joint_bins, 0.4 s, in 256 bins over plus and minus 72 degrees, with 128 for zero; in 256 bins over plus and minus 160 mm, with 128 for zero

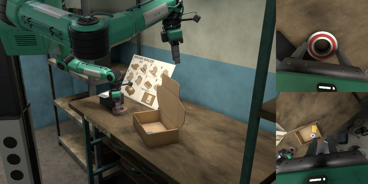R joints 74 47 -66 98 76 -93 47, 646 -262 435, 17 7 -98, 0 -100 -8, 30. L joints -1 27 -33 103 19 -81 32, 410 218 25, 10 -1 -99, -5 -100 0, 87. Torso joints 915. Base. Camera 429 -1245 669, 6 94 -35, 100 -7 -1

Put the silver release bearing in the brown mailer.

128 128 128 128 128 128 128 71 129 130 130 139 131 118 130 179 128 128 128 128
